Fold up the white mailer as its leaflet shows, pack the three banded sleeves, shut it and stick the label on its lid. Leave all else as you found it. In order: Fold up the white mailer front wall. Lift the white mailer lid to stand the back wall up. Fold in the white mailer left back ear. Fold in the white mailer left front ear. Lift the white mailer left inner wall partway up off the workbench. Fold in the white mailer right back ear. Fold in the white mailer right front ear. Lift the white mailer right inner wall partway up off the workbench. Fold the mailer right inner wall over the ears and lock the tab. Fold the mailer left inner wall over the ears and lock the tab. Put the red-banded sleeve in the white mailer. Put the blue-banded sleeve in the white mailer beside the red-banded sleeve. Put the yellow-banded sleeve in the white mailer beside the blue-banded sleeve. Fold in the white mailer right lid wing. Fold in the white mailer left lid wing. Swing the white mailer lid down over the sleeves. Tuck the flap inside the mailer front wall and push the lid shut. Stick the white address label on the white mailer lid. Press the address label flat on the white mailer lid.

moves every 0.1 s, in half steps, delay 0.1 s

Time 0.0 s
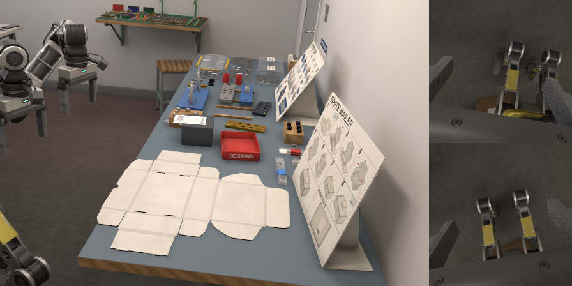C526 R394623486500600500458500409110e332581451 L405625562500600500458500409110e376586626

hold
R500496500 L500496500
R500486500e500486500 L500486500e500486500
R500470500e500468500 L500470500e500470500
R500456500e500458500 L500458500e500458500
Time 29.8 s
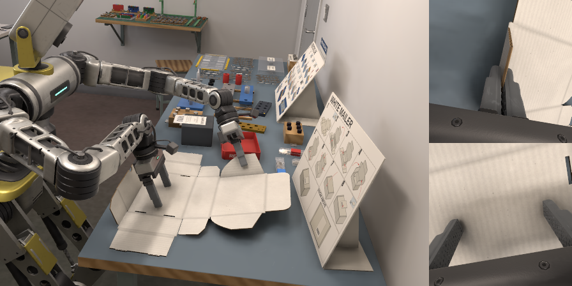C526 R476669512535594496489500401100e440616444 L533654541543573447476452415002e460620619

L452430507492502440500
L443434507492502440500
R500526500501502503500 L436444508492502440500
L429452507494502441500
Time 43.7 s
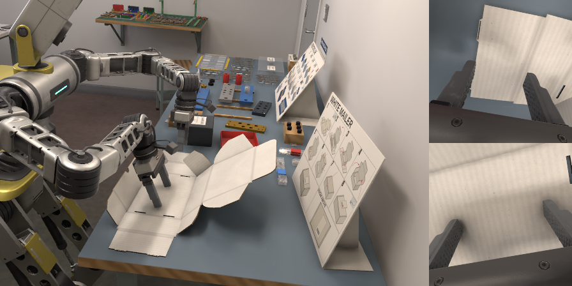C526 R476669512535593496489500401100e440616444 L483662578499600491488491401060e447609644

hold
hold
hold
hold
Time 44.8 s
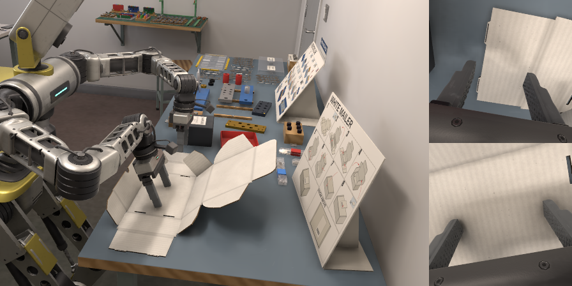C526 R476669512535593496489500401100e440617444 L483663578500600493487493401060e447609644

R502530501 L502524496
R502532501 L502534496
L502536496
L501530498
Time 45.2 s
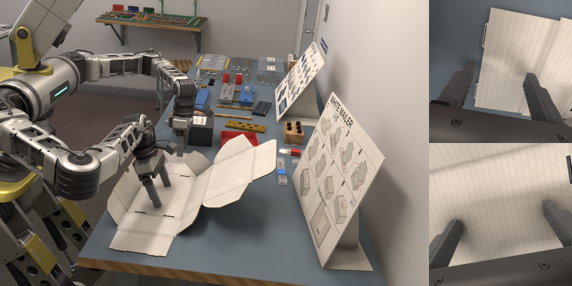C526 R476669512535593496489500401100e440617444 L483668577500600493487493401060e447611643

L503516499
L504506493
R502532505 L500506482
L500504478502500501500
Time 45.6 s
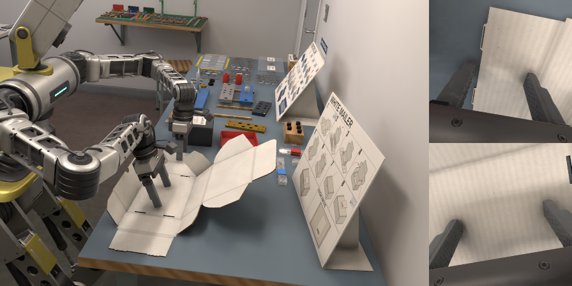C526 R476669512536593496489500401100e440617444 L483670577500600494488494401061e447612643

L500502482506500501500
L501498485512502499500
L501492485521502497500
L501480480512502499500
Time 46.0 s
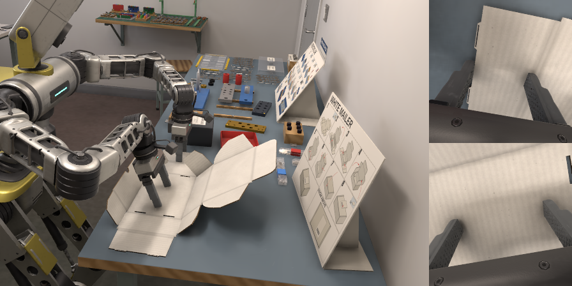C526 R476669512535593496489500401100e440617444 L483669576501600503488503401063e450611639

L499464475486502502500
L498452468464502504506
L496450462454502506500
L496458455457502505500
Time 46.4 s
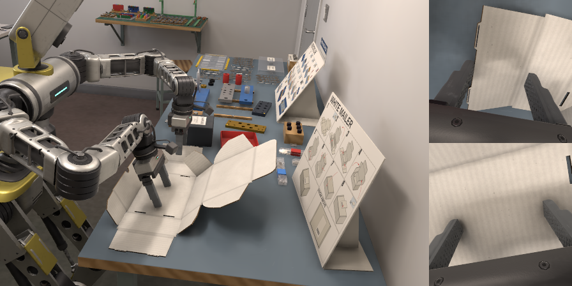C526 R476669512535593496489500401100e440617444 L483659573499600491488491401063e450609641

L496468451464502504500
L497482470479502503490
L503496508493502501500
L507520539504502502500e483496521
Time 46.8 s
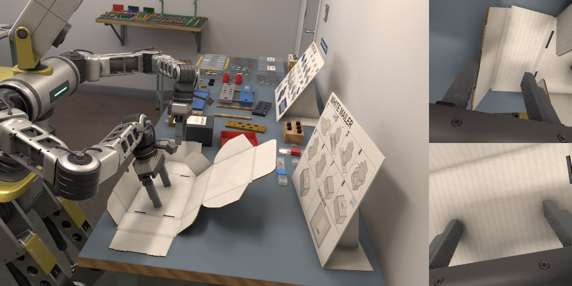C526 R476669512536593496489500401100e440617444 L482653568498598478488478403053e448608642

L510542552506500501500
L509558540507500499500
L506568523507500499500
L504552500497500501500
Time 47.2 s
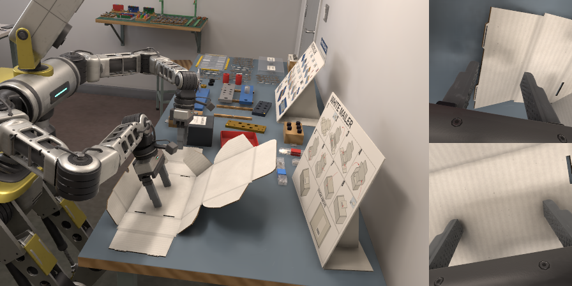C526 R476669512535593496489500401100e440617444 L483662577498599483487483402053e445610646

L501524480483500503500
L500496473477500502500
L498480477479500503500
L498476477483500503494
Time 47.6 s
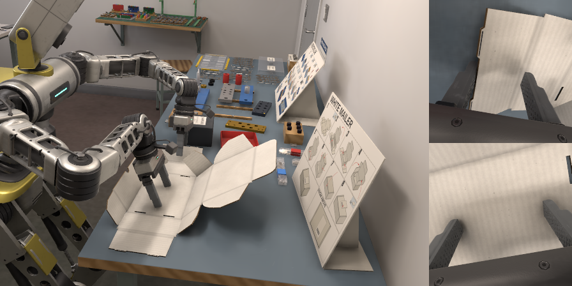C526 R476669512535593496489500401100e440617444 L483666574498596473488473405054e443613647

L499478475489500504500
L499488475495500502482
L501502476497500501500
R502530505 L502514483499500502479
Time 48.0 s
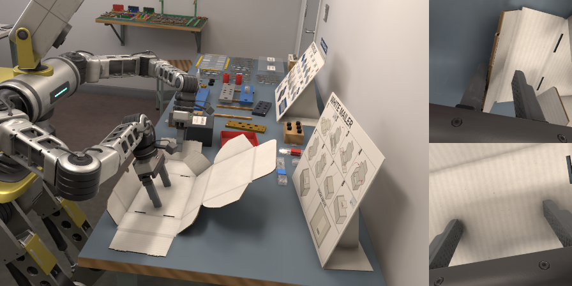C526 R476669512535593496489500401100e440617444 L482661569497594466488466407031e443613647

R502528501 L504520497
R502526501 L503516504500500500491
hold
R501526498
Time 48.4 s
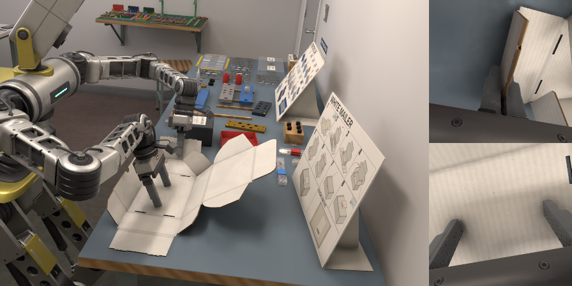C526 R476669512535594496489500401100e440617444 L482664568496594465489465407003e444614646

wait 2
L504494506505500498500
L504482506513500497500
L501466498524500496500
L502452487536502496500
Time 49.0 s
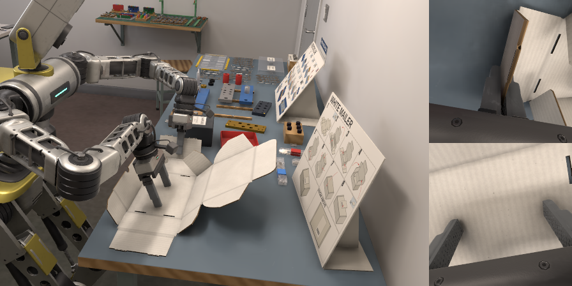C526 R476669512535594496489500401100e441617444 L482662567496594467489467406003e445613646

L500444473544502493500
L497442461548502493500e562438403
L496448446548502493500e557440385
L494456436548502493500e546434371
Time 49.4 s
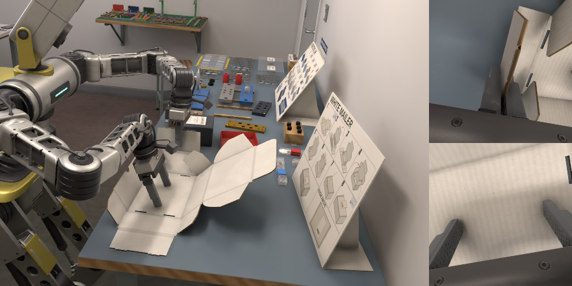C526 R476669513535594496489500401099e440616444 L481652561499600496488495401003e456604631

L493470434548502493500e530426359
L493480434544502493500e512426363
L496488458e500450415
L501492489499502497500e495474493
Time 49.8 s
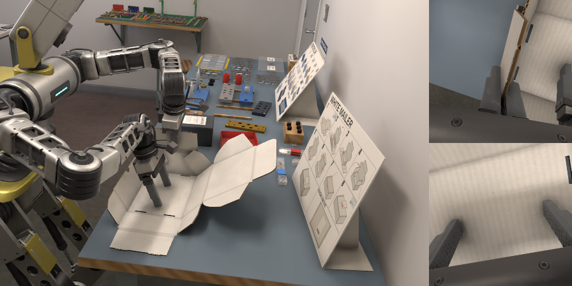C526 R476669513535594496489500401099e441617444 L479646547503595532489532406003e463589599

L506498528464502500500e488500590
L509502554437502504500e472530663
L511510568425502507523e447556691
L511516572421500510500e419568681
